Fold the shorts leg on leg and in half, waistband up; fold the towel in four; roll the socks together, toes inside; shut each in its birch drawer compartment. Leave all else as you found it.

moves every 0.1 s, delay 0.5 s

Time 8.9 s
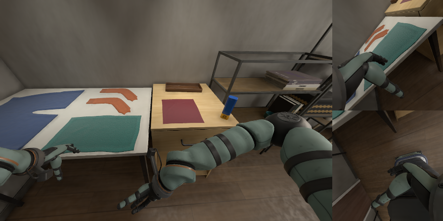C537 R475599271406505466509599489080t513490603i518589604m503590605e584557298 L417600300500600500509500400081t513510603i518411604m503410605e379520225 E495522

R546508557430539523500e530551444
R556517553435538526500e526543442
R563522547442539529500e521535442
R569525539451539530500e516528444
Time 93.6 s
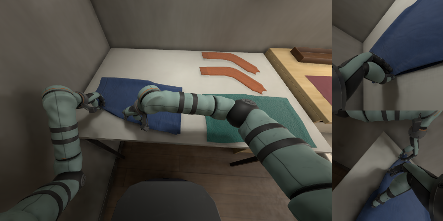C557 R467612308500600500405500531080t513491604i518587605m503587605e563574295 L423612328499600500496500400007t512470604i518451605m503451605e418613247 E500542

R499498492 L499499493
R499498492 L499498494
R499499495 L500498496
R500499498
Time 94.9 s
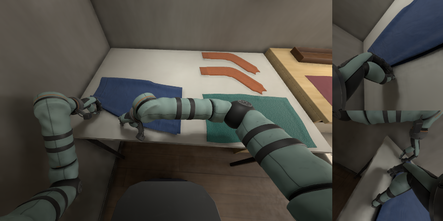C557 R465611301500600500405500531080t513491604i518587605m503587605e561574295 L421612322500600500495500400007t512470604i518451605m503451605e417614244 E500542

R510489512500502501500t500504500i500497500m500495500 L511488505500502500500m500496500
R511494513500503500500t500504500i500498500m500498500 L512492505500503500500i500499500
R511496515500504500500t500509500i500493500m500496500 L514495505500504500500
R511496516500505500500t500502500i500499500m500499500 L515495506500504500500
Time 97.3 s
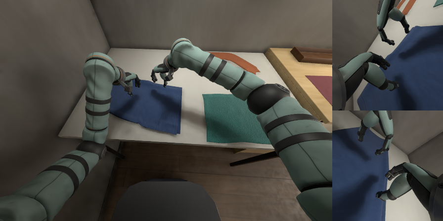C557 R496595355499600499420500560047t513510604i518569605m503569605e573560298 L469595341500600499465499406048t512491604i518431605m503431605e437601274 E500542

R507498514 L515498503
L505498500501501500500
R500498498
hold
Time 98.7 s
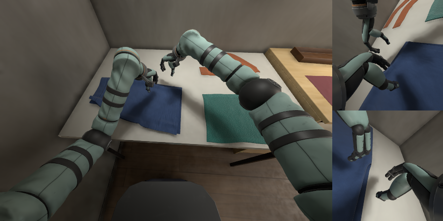C557 R505595373499600501426499567047t513510604i518569605m503569605e567557300 L486595347500600500458500409048t512491604i518431605m503431605e441596280 E500542

L500498499 B509501529
B514501543
B517501555
B520502564
B521503569
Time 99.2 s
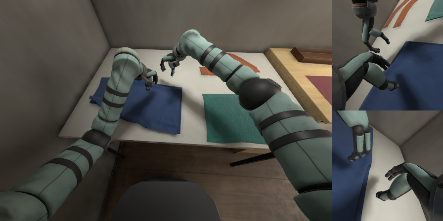C557 R505595373499600501426499567047t513510604i518569605m503569605e566557301 L486595347499600500458500409048t512491604i518431605m503431605e440596280 E500542

B522503570
B521502568
B519502562
R501498498500500500500 B516502553
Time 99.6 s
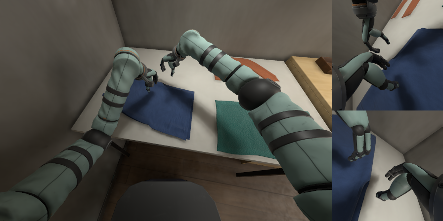C557 R504595373499600500426499567047t513510604i518569605m503569605e563557302 L486595347499600500458500409048t512491604i518431605m503431605e438596279 E500542

B513501541
B508500527
L501498498500500500500 B503500512
hold
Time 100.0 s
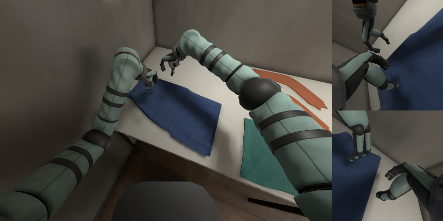C557 R505595373499600500426499567047t513510604i518569605m503569605e565557302 L486595346500600500458500409048t512491604i518431605m503431605e439596279 E500542

hold
hold
hold
hold
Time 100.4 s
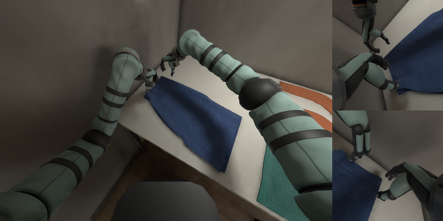C558 R505595373499600500426500567047t513510604i518569605m503569605e567557299 L486595346500600500458500409048t512491604i518431605m503431605e441596279 E500542

hold
hold
R499502499 L498502501
R497506500 L497506504500501500500
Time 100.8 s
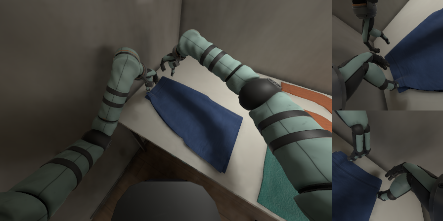C557 R505595373499600500426499567047t513510604i518569605m503569605e566557300 L486595347500600500458500409048t512491604i518431605m503431605e441596280 E500542

R497509501500499500500 L496508505500502500500
R497509501 L496508504
R497509500500499499500 L497509503500502500500
R498510500 L498510503
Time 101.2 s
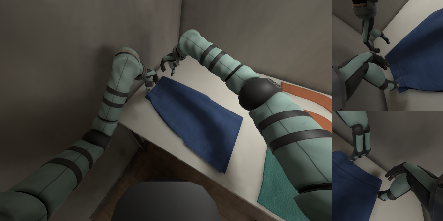C557 R505595373499600500426499567047t513510604i518569605m503569605e566557300 L486595347500600500458500409048t512491604i518431605m503431605e441596280 E500542

R498511499500499500500 L499511502501501500500
R499511499 L499511501501501500500
R500510499500499500500 L500511500
R500509498 L500510500500501500500
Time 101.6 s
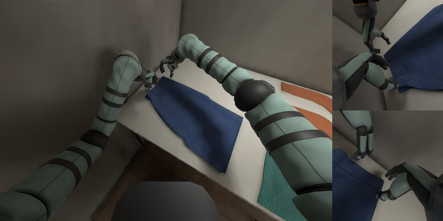C557 R503600374499600500425500566047t513510604i518569605m503569605e563559299 L484600349500600500456500410048t512491604i518431605m503431605e439597279 E500542

R500509498501499500500 L500509500
R500508498 L500508499500501500500
R500503498 L500504499
L500500499
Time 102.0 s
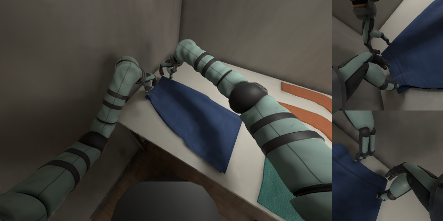C557 R502606375500600500424500565047t513510604i518569605m503569605e560561299 L483605350500600500454500411048t512491604i518431605m503431605e437599277 E500542

hold
hold
hold
hold
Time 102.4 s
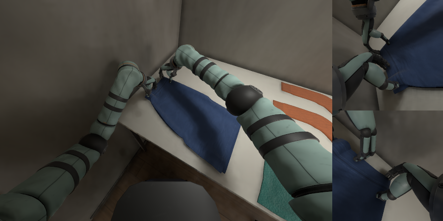C557 R502610375500600500424500564047t513510604i518569605m503569605e559563298 L483610351500600500453500412048t512491604i518431605m503431605e437600276 E500542

R500498497
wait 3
L500499499
R501500498 L500501499
R500501498 L500502499
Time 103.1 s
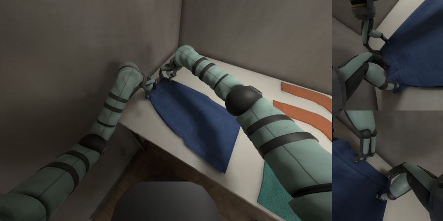C557 R502610375500600500424500564047t513510604i518569605m503569605e559563298 L483610351500600500453500412048t512491604i518431605m503431605e437600276 E500542

R500501498 L500502499
L501502499
R501499498 L501501499
R501500498 L500500498
R501501498 L500500498
R501501498 L500501499
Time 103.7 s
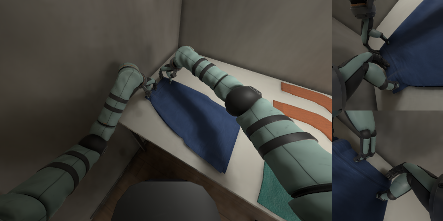C557 R502611375500600500423500564047t513510604i518569605m503569605e558563298 L483611351500600500453500412048t512491604i518431605m503431605e437600275 E500542

R500502497 Lt501500500
R500502497 L500500499
R501502498 L500501499
R501502498m500501500
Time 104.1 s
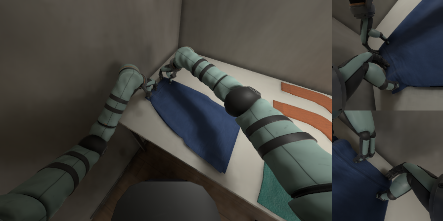C557 R502612375500600500423500564047t513510604i518569605m503569605e558564298 L483612351500600500453500412048t512491604i518431605m503431605e437601275 E500542

R501502498 L500501499
hold
L500502500m501500500
Rt500499500
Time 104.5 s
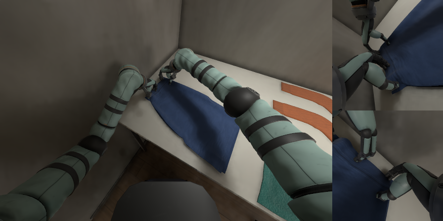C557 R502613375500600501423500564047t513510604i518569605m503569605e558564298 L483613351500600500453500412048t513491604i518430605m503431605e436601275 E500542

Rm500502500 Li500501500
Rt501498500
hold
hold
Rt500505501i500495500m500496501 Lt500495500i500505500m500505500
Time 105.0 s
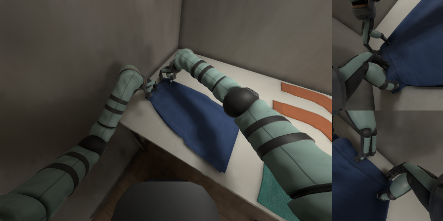C557 R502613376500600500424500564047t512510604i518569605m503569605e557564299 L483613351500600501453501412048t513491604i518431605m504431605e436601275 E500542

R502502497t500505500 L501502500
Rm500495500 L502502501t500495500
R503502497t501504500i500495500m500495500 L502502502t500495500i500505500m500505500
R503502497t501504500i500495500m500494500 L501502502i500505500m500505500
R503502497t501504500i500495500 L501502501t500496500i500505500m500505500
R503502497t500504500i500494500m500495500 L501502501t500496500i500505500m500505500
R503503497t500504500i500494500m500494500 L501502502t500496500i500505500
R503502497i500494500 L501502502t500496500i500505500m500505500
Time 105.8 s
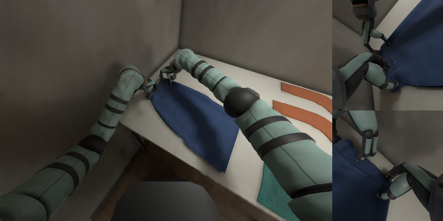C557 R502613375500600500423500564040t512513604i518565605m503565605e559565299 L484613352500600501453501412041t513487604i518434605m504434605e437600276 E500542

R503502497t500504500i500493499m500494499 L501502501t500495500i500505500m500505500
R503503497t500504500i500493499m500494499 L501502501t500495500i500505500
R503502497i500493499 L501502501t500495500i500505500m500505500
R503502497t500504500i500494500m500495500 L501503501t500494500i500505500m500505500
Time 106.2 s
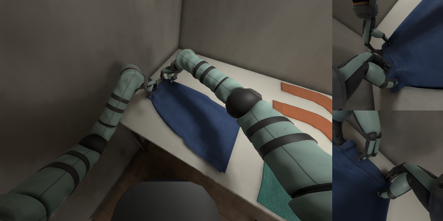C557 R503613374500600500423500564031t513516604i518560606m503560606e561565299 L484613353500600501453501412033t513484605i518438605m504439605e437600277 E500542

R503502497t500504500i500494500m500496500 L501502502t500494500i500505500m500505500
R503502497i500494499m500495500 L501502502t500494500i500505500m500505500
R503503497t500504500i500492499m500495500 Lt500494500i500506500m500505500
R504503497t501504500i500492499m500495500 L500502501t500493499i500506500m500505500
